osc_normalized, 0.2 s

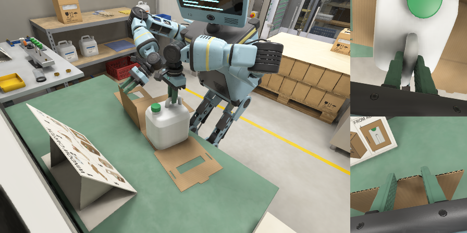R 601 -91 970, 84 -6 -54, -7 -100 0, 39. L 493 168 1018, 2 0 -100, -6 -100 0, 18. Base. Camera 929 746 1503, -48 -61 -63, -81 59 4

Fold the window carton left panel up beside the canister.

[-0.184, 0.011, -0.011, 0.008, 0.074, 0.008, 1.00, 0.000, 0.000, 0.000, 0.000, 0.000, 0.000, 1.00, 0.000, 0.000, 0.000]
